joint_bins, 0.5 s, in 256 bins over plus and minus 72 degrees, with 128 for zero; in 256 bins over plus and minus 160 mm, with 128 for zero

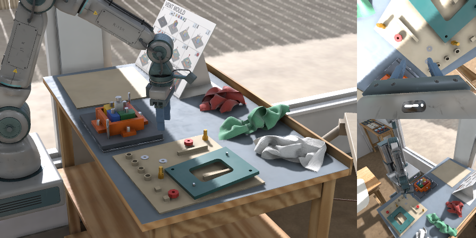R joints 11 13 -14 110 5 56 10, 469 -171 962, 4 1 -100, -61 -79 -3, 58. Torso joints 427. Base. Camera -124 -1539 1674, 38 82 -43, 91 -43 0

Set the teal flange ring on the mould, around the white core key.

143 142 132 111 131 130 81 135 128 128 128 128
